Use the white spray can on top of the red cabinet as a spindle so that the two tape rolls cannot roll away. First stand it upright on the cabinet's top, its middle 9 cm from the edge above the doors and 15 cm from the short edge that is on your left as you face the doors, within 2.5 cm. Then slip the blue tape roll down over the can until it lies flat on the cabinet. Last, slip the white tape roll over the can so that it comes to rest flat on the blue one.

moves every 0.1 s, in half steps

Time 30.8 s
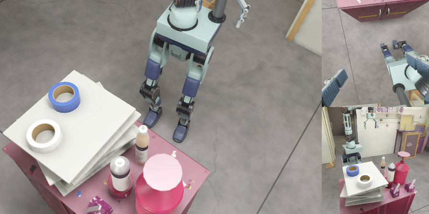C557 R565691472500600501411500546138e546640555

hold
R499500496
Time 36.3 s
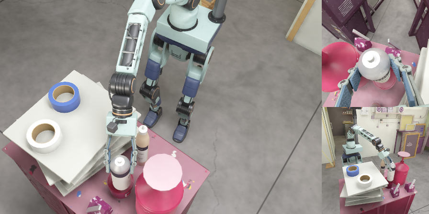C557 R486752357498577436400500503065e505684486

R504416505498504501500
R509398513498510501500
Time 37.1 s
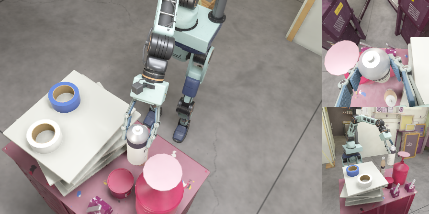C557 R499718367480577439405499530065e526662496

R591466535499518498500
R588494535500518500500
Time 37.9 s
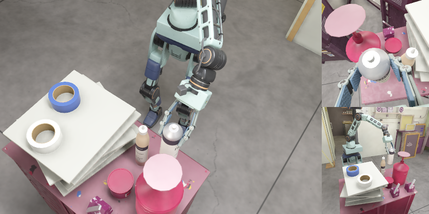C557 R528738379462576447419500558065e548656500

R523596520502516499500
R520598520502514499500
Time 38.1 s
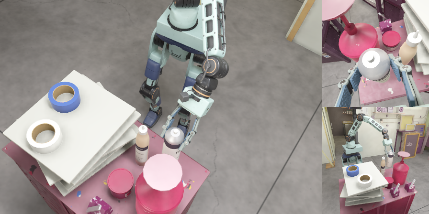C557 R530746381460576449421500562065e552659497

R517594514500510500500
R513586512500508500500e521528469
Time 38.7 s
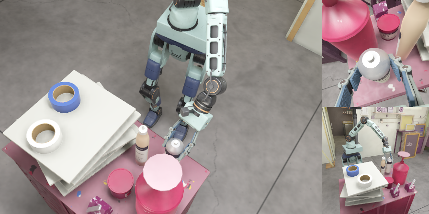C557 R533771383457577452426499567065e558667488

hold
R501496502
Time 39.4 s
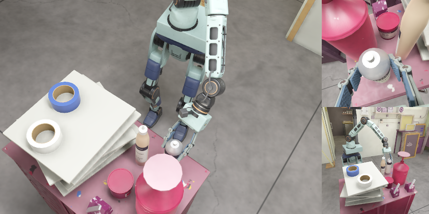C557 R532773383457577452426500567065e559668487

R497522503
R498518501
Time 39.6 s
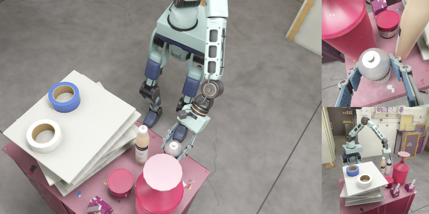C557 R531776384457577452425499567065e560669486

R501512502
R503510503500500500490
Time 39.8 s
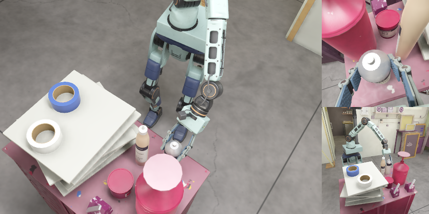C557 R531777383457576452425500567063e560670486

R501506502500500500490
R500502500500500500490
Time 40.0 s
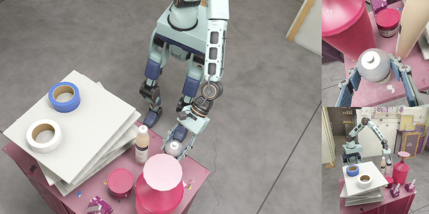C557 R531777384457576452425500567063e561670486

hold
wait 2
R500502500502500499535
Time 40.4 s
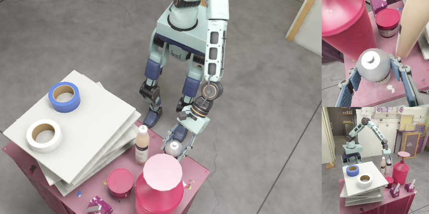C557 R531777384457576452425500567063e561670486

hold
hold
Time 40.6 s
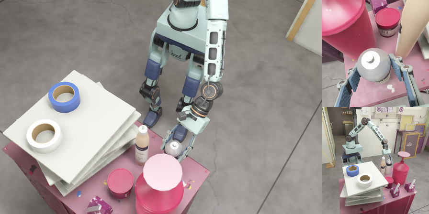C557 R531778384457577452425500567073e560670486

hold
hold
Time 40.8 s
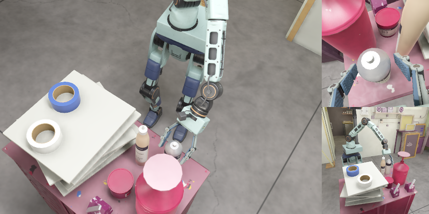C557 R532778384457577452425500567098e560670486

hold
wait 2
R507488508
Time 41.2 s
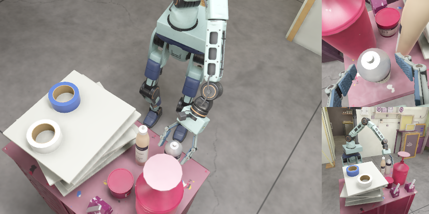C557 R532778384457577452425500567098e560670486

R513474518497500500500
R519454531497502500500
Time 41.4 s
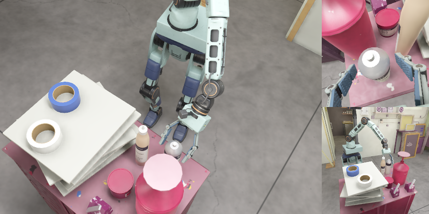C557 R533775385457576452425500567098e561668488

R514440541
R492434552498506501500
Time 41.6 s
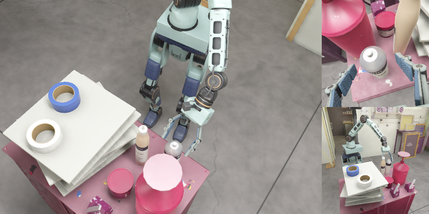C557 R535769390457576451426501567098e561663493

R467436560500508503540
R445442561498510504500
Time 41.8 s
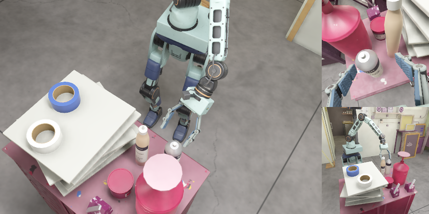C557 R532761396455575452428501569099e560657500

R428448560498512504500
R419454557497514503500
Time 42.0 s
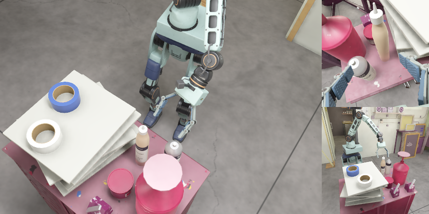C557 R524756403452574453431500572120e558653507

R414458553495516504500
R411464550497516505500
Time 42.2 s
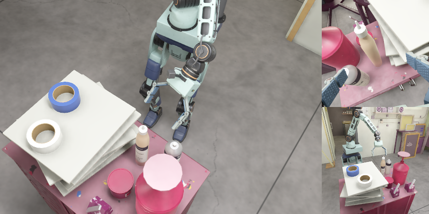C557 R515751409449573454435501576138e555650512

R406464547500518506500
R403468544498520504500
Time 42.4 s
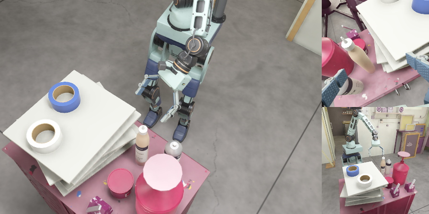C557 R508749413446572456438501578138e553648516

R401472541498520504500
R400476537497518505500
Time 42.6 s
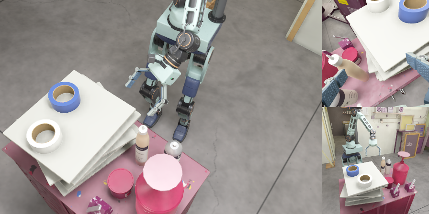C557 R495744419441570461446501584138e550647518

R401480536497518505500
R398480535498518504500
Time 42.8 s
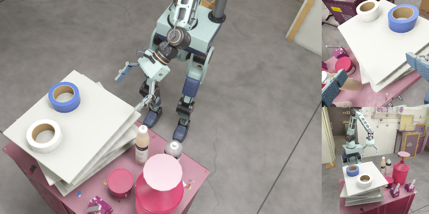C557 R484742423437569464451501587138e549646519

R397480534500518506500
R396484532498518507500
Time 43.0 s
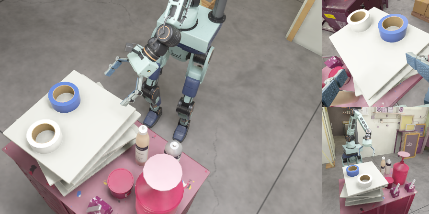C557 R476741426435568467455501589138e546647519

R396490529497518505500
R402498524497514505500
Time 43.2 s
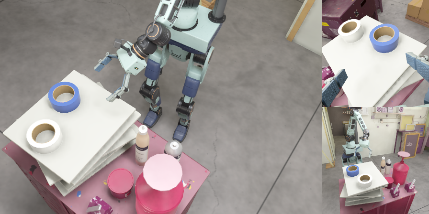C557 R462739431431566472463501593138e545647517

R407506517498512504500
R431514506500508503500
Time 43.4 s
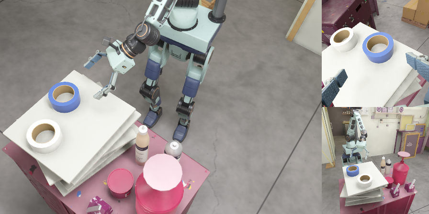C557 R452740433428565475467501594138e542649513

R452516499500504503500
R477512498
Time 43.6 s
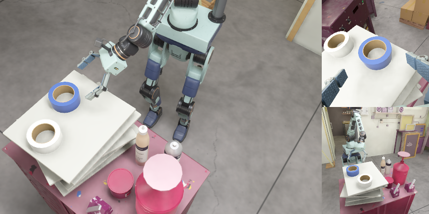C557 R446741433427565476469500595138e541651510

hold
hold
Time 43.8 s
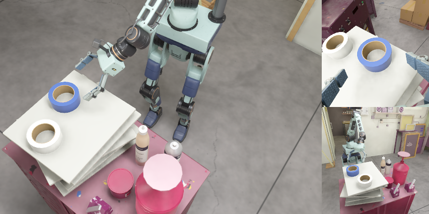C557 R445742433427564476469500595138e540651509

hold
hold
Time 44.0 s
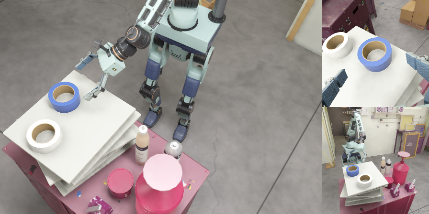C557 R445742433427564476469500595138e541651509

hold
R488508495
R474520488
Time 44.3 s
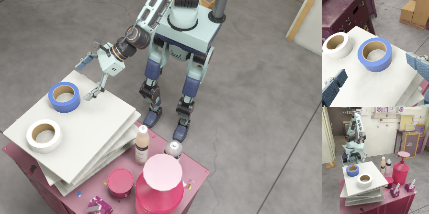C557 R444742433427564476469500595138e540651508

R457536484
R446546483
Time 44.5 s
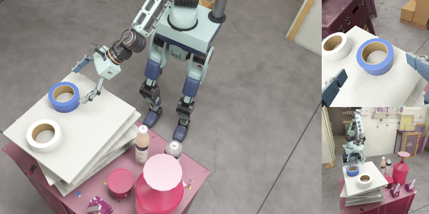C557 R440746431427564476469500595138e538654504

R449544484
R457538484
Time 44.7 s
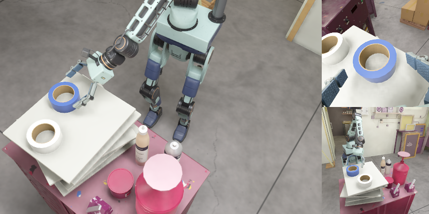C557 R434751429427564476469500595138e535658499

R468528488
R478520493500500500500
